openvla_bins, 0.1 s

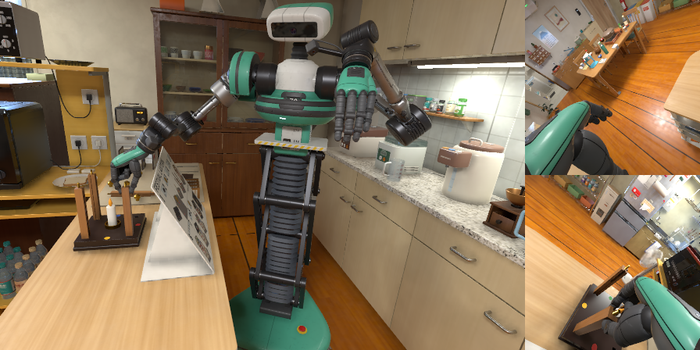R -408 42 881, -10 94 32, -97 -3 -24, 4, tips 16 34 124, 16 61 126, 7 45 63, -10 43 56, -22 42 51. L 167 -94 627, -6 95 32, 23 -30 93, 96, tips 15 12 123, 21 -106 124, 4 -106 125, -13 -107 122, -28 -104 102. Base. Camera 1367, 6 -95 -32

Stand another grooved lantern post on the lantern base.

128 128 128 128 128 128 0 127 118 133 126 139 134 128 128 128 128 128 128 128 128 128 128 128 128 128 128 128 255 128 128 128 128 128 128 128 128 128 128 128 128 128 128 128 128 128 128
